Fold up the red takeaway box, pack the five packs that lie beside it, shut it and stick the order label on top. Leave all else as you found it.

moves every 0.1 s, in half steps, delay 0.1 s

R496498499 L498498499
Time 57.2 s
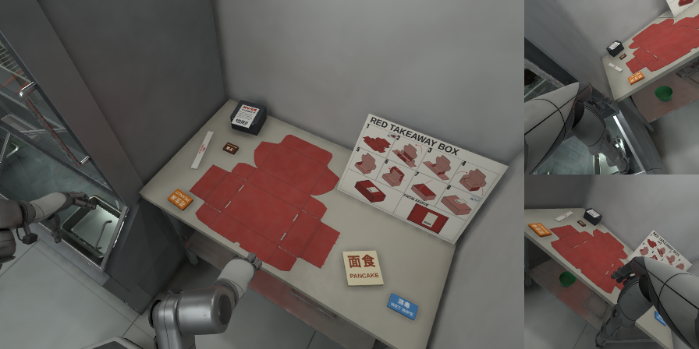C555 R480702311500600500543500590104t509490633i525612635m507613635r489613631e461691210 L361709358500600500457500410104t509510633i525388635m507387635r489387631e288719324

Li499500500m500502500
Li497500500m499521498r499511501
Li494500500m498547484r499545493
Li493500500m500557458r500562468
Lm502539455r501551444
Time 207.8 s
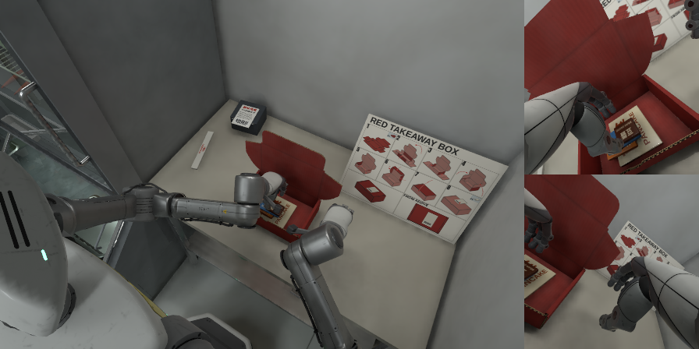C555 R546718358509598515552482583057t513514634i525587636m507587635r489587631e545703247 L501729391501600502449502414051t513483634i525415635m507416635r488414632e403705372

L408484541507488498500e426508513
L409486540507488498500e427504511
L411484538507488498500
L411484538507488498500
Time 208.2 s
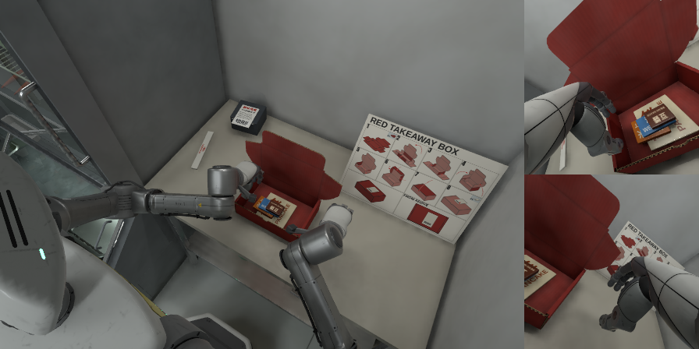C555 R546718358509598515552482583057t513514634i525587636m507587635r489587631e545703247 L482726400503600507457508410051t513483634i525415635m507416635r488414632e386706374

L411486538506488500500
L411486538506488500500e424492504
L411484538509488498500e422488504
L411484538509488498500e423488500
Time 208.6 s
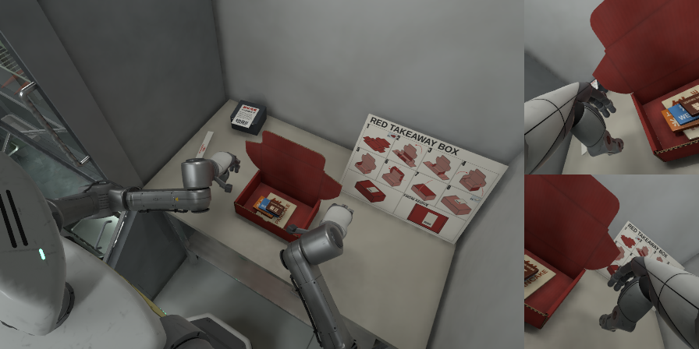C555 R546718358509598515552482583057t513514634i525587636m507587635r489587631e545703247 L463722409504599513466514407051t513483634i525415635m507416635r488414632e369705374

L413486539507488498500e424488496
L439490527504492499500
L475494510
hold
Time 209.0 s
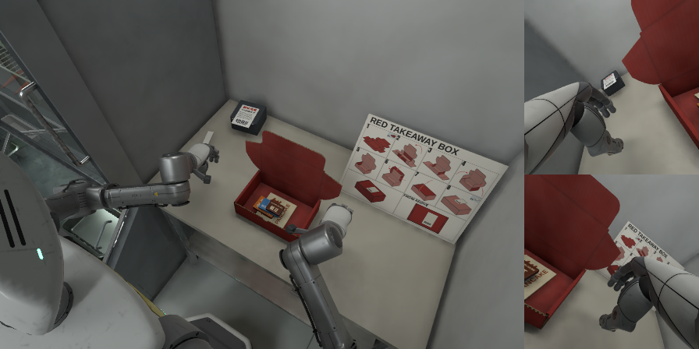C555 R546718358509598515552482583057t513514634i525587636m507587635r489587631e545703247 L451720415505599516471517406051t513483634i525415635m507416635r488414632e357703373

hold
hold
hold
hold
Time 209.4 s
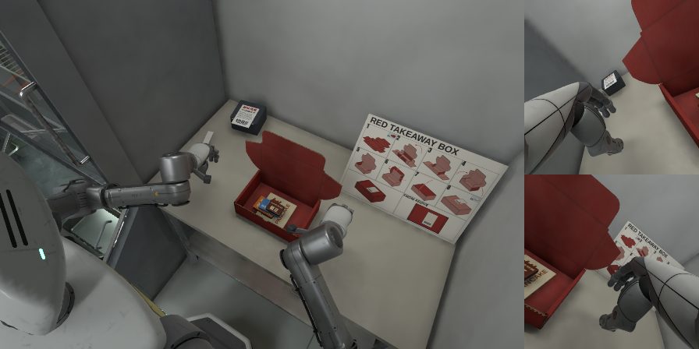C555 R546718358509598515552482583057t513514634i525587636m507587635r489587631e545703247 L451720415504599517471517406051t513483634i525415635m507416635r488414632e358703373

L499500498
hold
hold
L496506515499486498500t500499500i500501500r500501500
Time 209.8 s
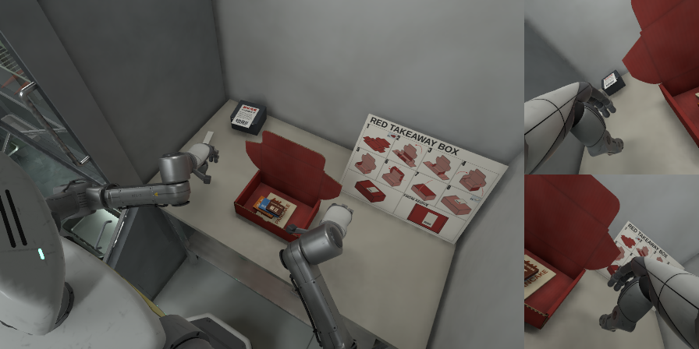C555 R546718358509598515552482583057t513514634i525587636m507587635r489587631e545703247 L451721414504599517471517406051t513483634i525415635m507416635r488414632e358704373

L491516533497470497500t500497500r500502500
L489520541497464497500t500493500i499504500m499502500
L489518542499464498500t500499500i500501500m499500500
L489520541498464499500t500502500m500501500
